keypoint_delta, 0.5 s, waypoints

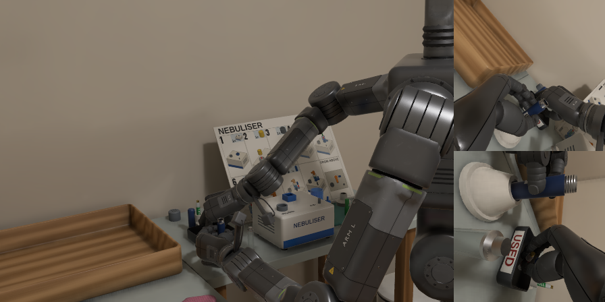R -58 566 1392, -20 76 61, -95 0 -32, 2, tips 15 39 124, 24 56 126, 6 56 125, -10 43 56, -22 41 51. L -40 524 1260, 23 10 97, 97 0 -23, 13, tips 15 -32 124, 24 -60 126, 6 -60 125, -10 -43 56, -22 -42 51. Base. Camera 600, -1 25 97, 100 5 0

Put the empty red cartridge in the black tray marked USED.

R502511495504500501495500499t500499500i500502500m500502500r500500500l500500499 L500502500488502502513502496t500477491i498512496m499510496r500500500l501501501
